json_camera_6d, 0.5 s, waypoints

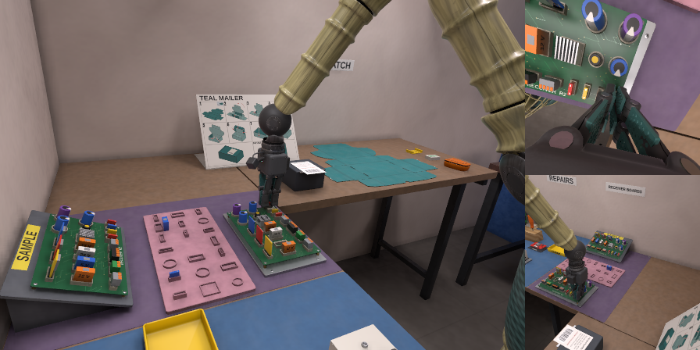R 18 71 933, -7 93 36, -42 -36 83, 4. Base. Camera 448, 6 -93 -37
{"arm": {"position": [0.018, 0.071, 0.933], "rotation": [-0.903, 0.098, -0.419, -0.424, -0.355, 0.833], "gripper": 0.004}, "base": [0.000, 0.000, 0.000]}

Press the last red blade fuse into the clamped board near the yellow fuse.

{"arm": {"position": [0.018, 0.066, 0.932], "rotation": [-0.903, 0.098, -0.418, -0.424, -0.358, 0.832], "gripper": 0.024}, "base": [0.000, 0.000, 0.000]}
